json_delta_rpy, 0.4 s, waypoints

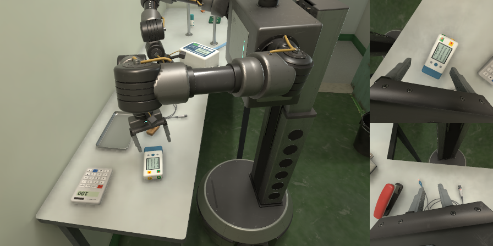R 324 -161 110, -49 -5 -87, -10 99 0, 34. L 450 176 92, -17 19 -97, 97 23 -12, 98. Base. Camera 364 815 750, -3 -74 -67, -100 8 -4

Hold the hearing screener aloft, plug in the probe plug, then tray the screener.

{"right": {"position": {"x": 0.4, "y": -2.3, "z": -29.5}, "rotation": {"roll": 0.1, "pitch": 0.5, "yaw": -2.5}}, "left": {"position": {"x": 12.6, "y": -34.9, "z": -16.0}, "rotation": {"roll": 18.5, "pitch": -2.6, "yaw": -14.2}}, "base": {"forward": 0.1, "left": 0.0, "turn_left": 0.0}}
